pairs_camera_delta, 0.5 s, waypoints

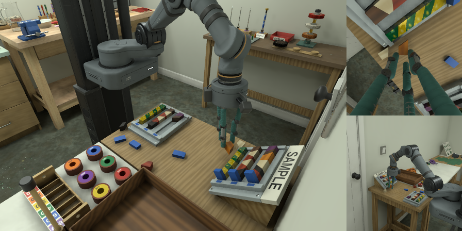R 169 78 695, 6 87 48, -51 44 -73, 27. Base. Camera 531, -1 -80 -59

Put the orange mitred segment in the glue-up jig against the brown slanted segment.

position x=-71 y=-29 z=+33 rotation rx=+0.7 ry=-41.9 rz=-29.4 grip=-3 | base forward=+0 left=+0 turn_left=+0.0
